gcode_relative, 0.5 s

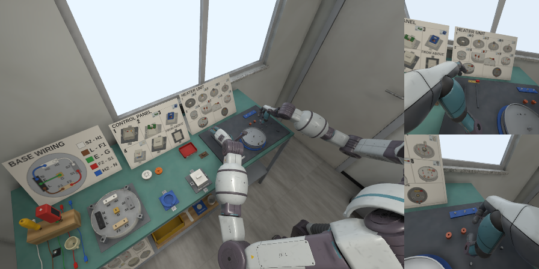R 752 -231 49, 22 28 -94, 79 -61 0, 18, tips 24 31 133, 26 83 135, 8 55 93. L 711 123 130, 16 -62 -77, -97 -25 0, 119, tips 21 41 132, 30 -157 133, 6 -158 134. Base. Camera 242 690 1034, 49 -39 -78, -58 -81 3

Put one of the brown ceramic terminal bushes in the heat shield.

T1 G91 G1 X13.0 Y16.9 Z-26.9 A0.0 B0.0 C0.0 S17.5
T1 M100 (index) -0.1 1.1 0.1
T2 G91 G1 X-0.3 Y0.1 Z-0.5 A0.0 B0.0 C0.0 S118.5
